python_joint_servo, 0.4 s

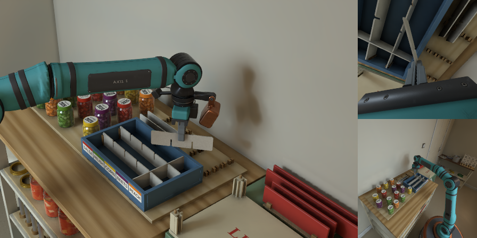R joints -1 18 76 0 86 31, 842 10 130, 0 0 -100, 51 86 0, 2. Camera 371 -1114 946, 32 79 -53, 93 -36 3
arm.servo_j([-0.012, 0.314, 1.327, 0.000, 1.494, 0.543])
arm.gripper.move(0.002)

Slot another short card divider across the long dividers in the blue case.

arm.servo_j([-0.020, 0.196, 1.487, 0.000, 1.453, -0.050])
arm.gripper.move(0.000)
